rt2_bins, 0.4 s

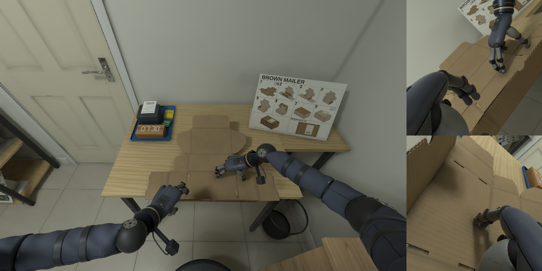R 508 -124 15, 2 2 -100, 17 99 3, 96, tips 17 -13 122, 24 106 124, 7 107 125, -10 40 66, -22 39 60. L 368 84 100, 32 -17 -93, -82 44 -37, 51, tips 14 -14 124, 24 -79 126, 6 -79 125, -10 -40 66, -21 -39 60. Base. Head 0 48. Camera 126 1 718, 67 0 -74, 0 -100 0

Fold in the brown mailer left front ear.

0 128 128 128 128 128 128 20 127 127 128 128 128 128 127 127 129 128 128 128 128 128 128 134 133 94 129 131 130 122 128 128 128 128 128 128 128 128 128 128 128 128 128 128 128 128 128 128 128 128
